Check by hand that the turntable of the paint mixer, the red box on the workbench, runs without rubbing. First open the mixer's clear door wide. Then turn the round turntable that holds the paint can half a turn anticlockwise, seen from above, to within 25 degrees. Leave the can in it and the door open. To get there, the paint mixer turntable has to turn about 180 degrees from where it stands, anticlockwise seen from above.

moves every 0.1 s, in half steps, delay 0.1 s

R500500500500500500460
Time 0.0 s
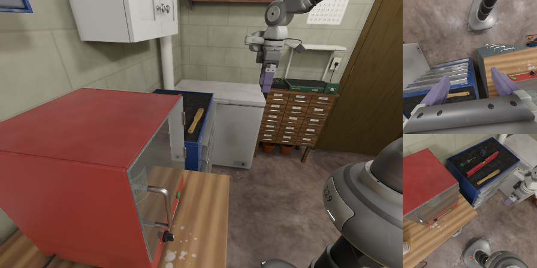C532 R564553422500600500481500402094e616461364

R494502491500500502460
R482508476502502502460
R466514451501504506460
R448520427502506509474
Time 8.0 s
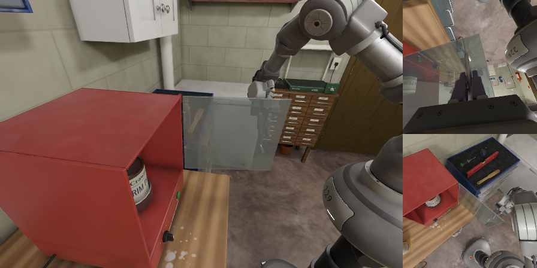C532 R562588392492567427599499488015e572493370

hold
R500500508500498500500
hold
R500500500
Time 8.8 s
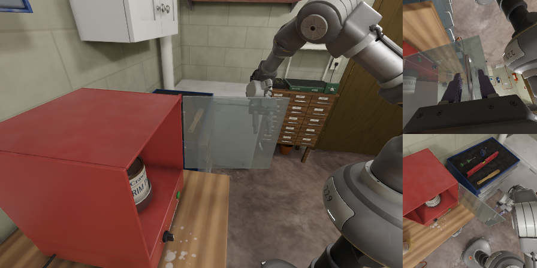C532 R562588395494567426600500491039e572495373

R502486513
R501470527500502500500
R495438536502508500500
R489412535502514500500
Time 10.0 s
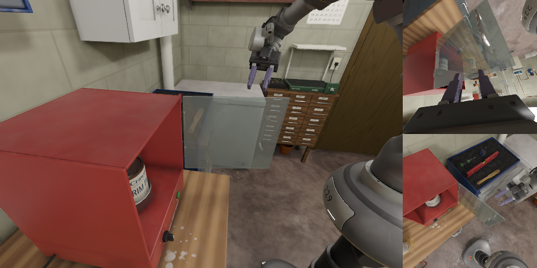C532 R548545399467570436589500454039e586475362

R427436442497548504500
R427456433497548504500
R426480425497548504500e557462425
R428500419497546504500
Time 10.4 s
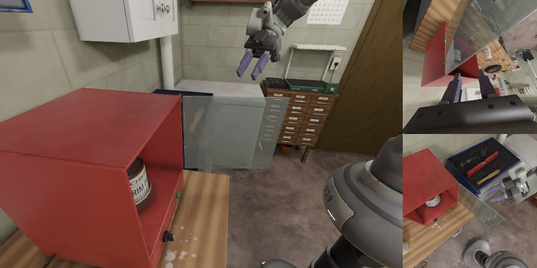C532 R533534387447568449569500428039e599464346

R427524413497546504500
R429540409497546506500
R436560409497546506500
R444572410499544506500
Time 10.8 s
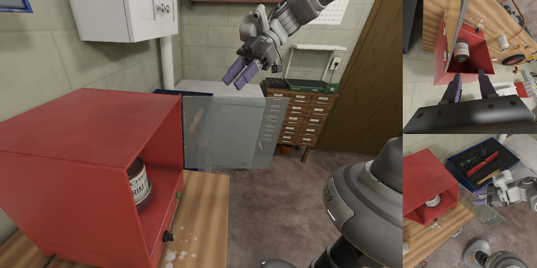C532 R521540372433565465547500411039e607460336

R449584413499540504500
R455592416499538504500e478516443
R460598419499536504500e456528429
R466604420501536504500e443542412
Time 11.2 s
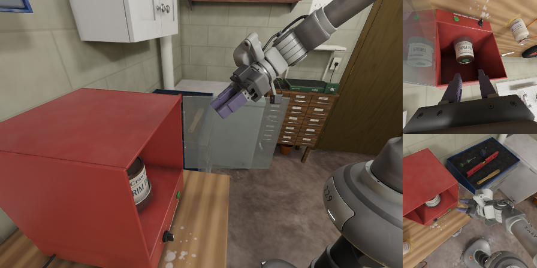C532 R512555357425563481524499403039e604462326

R469606425502534502500e436556396
R475610428502534502500e433572382
R476608432502532502500e438586373
R482604436502530502500
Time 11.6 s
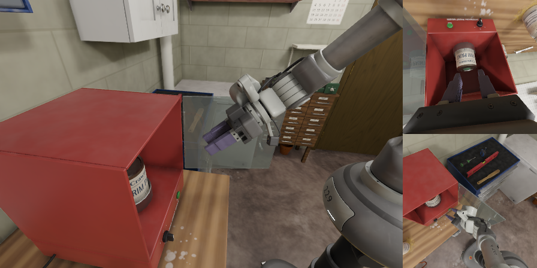C532 R507573344421562497504499400039e593473307

R485588448502524502500
R491570460502520502500
R495548475502514502500
R497532483
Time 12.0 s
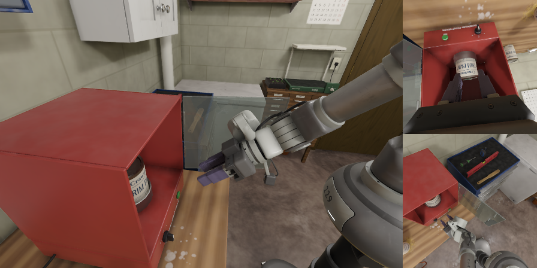C532 R504587336421560508490500400039e588486292

R498520489500504500500
R498512491500504500500
R499506496
hold
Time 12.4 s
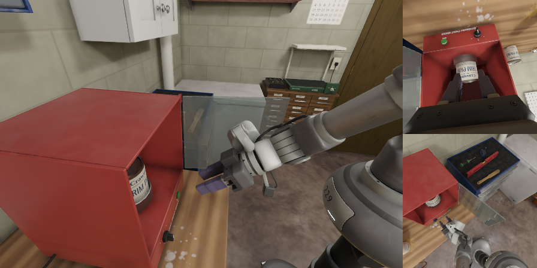C532 R504589335421560510488500401039e587489289

hold
hold
hold
hold
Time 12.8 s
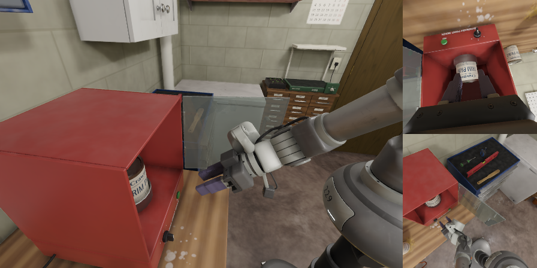C532 R504589334421560510487500401039e588489288

R487510495
R470522488500500502500
R444540481501500504500e468560476
R426552474e458578472
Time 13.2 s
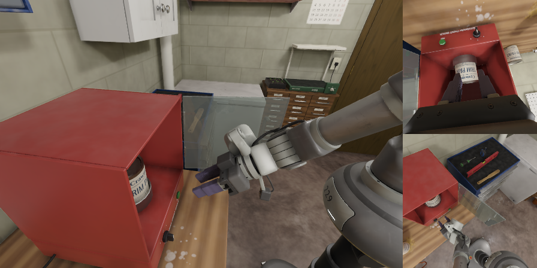C532 R499593333420560510487500401039e585494287

R408562469501500506500
R400566467501500506500
R394570470501500506500
R391568474
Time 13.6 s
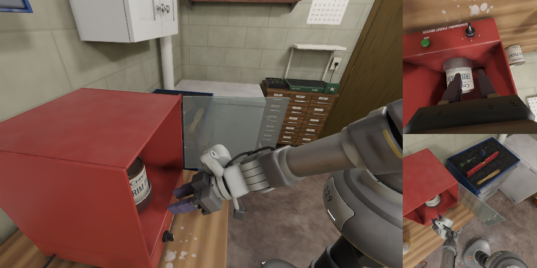C532 R482604328418557511487500401039e576510284

R394564478499500504500
R399556485499500504500
R414546492e462578519
R429534497501500504500e468566520
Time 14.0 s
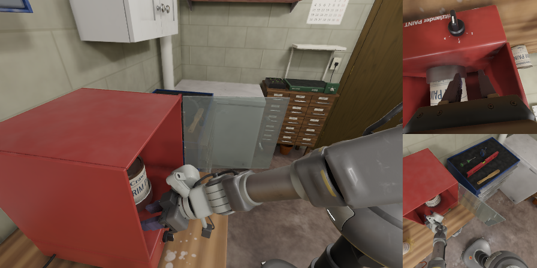C532 R464615325418556511487500401039e567525288

R446520504e476546520
R460510509
R474502518
R487500524
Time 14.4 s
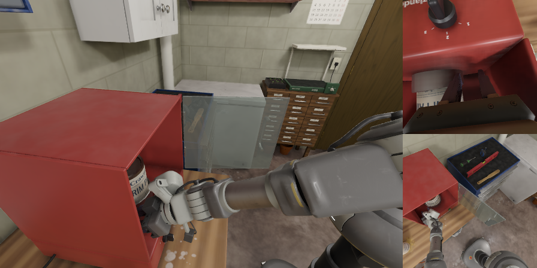C532 R456618326417554511487500401039e563531291

R505500525
R522500522
R535500531500504500500
R539500540500506500500
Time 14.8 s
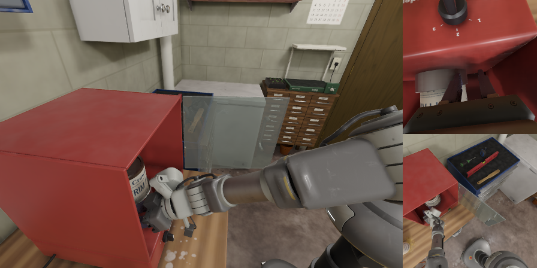C532 R459618329417554511487500401038e563530292

R536500549500508500500
R529500554500508498500
R520500559500508498500e493492515
R513500561500508498500e488496522
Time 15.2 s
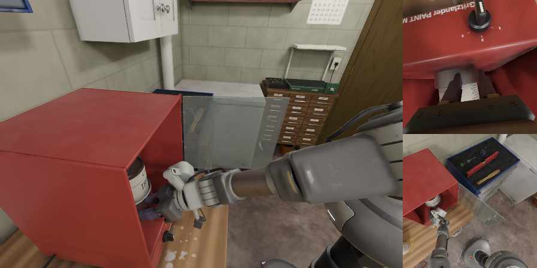C532 R464618337417554514483500401038e563529292

R509500561500508500500e488500522
R509500559498508500500e488500522
R512500557500508500500e488500522
R513498561500508500500e487498524
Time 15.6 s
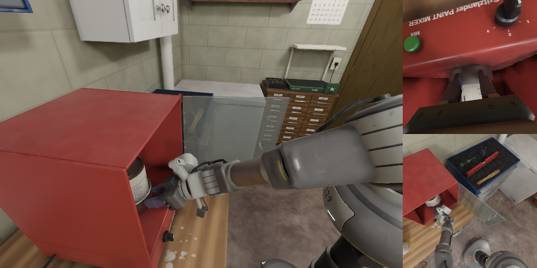C532 R467618348418554518478500402039e561528296

R508500565500508500500e487502524
R502500564500508500500e487500528
R495500560500508500500e484504534
R485500558500508500500
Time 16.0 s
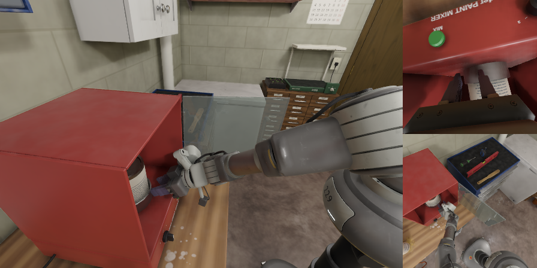C532 R468618358419555522474500403039e558528302

R476500554500506500500
R467500547500506500500
R465500534
R467500522
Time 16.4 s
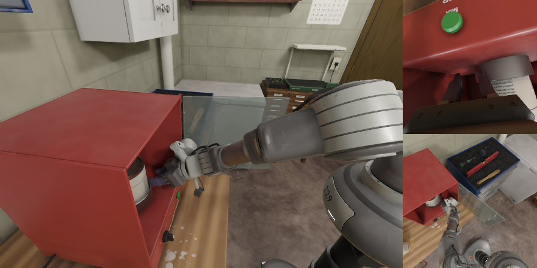C532 R463618368420555525470500404038e555529309

R478498510
hold
hold
hold
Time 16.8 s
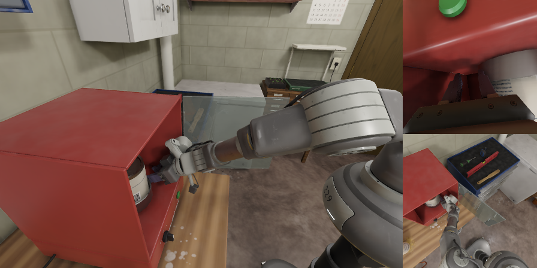C532 R461618370420555525470500405038e554530312

R500500502
R505500505
R515498505
R529496499
